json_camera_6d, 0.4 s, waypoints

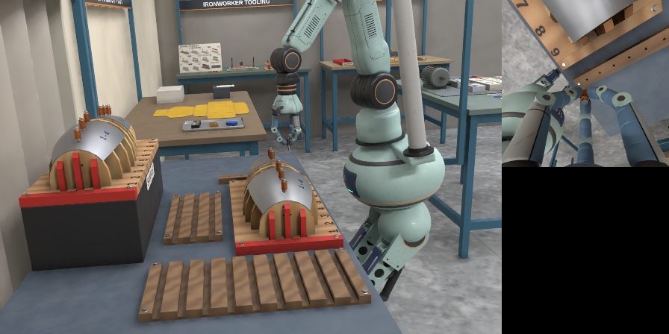R 119 -83 1648, 5 96 28, -56 -20 80, 9, tips 0 -13 146, 10 6 146, -11 7 147. Base. Camera 517, -5 -96 -28
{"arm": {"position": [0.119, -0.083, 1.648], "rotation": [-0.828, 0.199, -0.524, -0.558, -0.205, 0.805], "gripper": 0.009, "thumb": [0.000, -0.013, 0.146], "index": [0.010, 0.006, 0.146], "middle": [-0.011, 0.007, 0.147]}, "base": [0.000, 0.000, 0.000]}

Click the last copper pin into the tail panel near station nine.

{"arm": {"position": [0.066, -0.092, 1.558], "rotation": [-0.828, 0.203, -0.522, -0.557, -0.202, 0.805], "gripper": 0.000, "thumb": [0.000, -0.004, 0.142], "index": [0.001, 0.001, 0.141], "middle": [0.000, -0.001, 0.141]}, "base": [0.000, 0.000, 0.000]}
